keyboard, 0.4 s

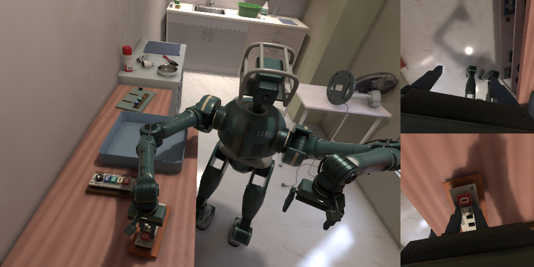R -91 761 413, 0 100 0, -99 0 16, 26. L 386 585 387, 0 100 0, -91 0 42, 110. Base. Camera 1630, 7 62 78, 99 -12 0

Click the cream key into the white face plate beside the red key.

R> r6 z15
